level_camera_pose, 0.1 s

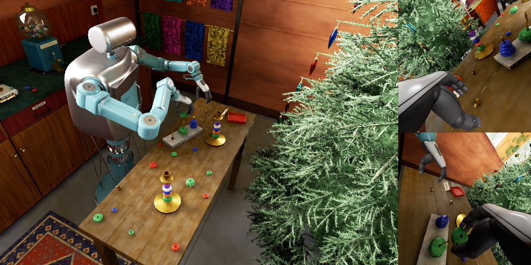R -36 834 1162, 0 100 0, 97 0 23, 38, tips 15 18 125, 24 71 126, 7 72 126. L 79 908 1436, 0 100 0, -79 0 62, 61, tips 16 -9 125, 24 -85 125, 7 -85 125. Base. Camera 1010, 4 64 77, 100 -6 0
R491708540500600500597500523038t500500500i500500500m500500500 L520727609500600500421500562061t500500500i500500500m500500500 B500500500

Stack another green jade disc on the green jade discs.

R491710541500600500597500523023t500506499i500497499m500497499
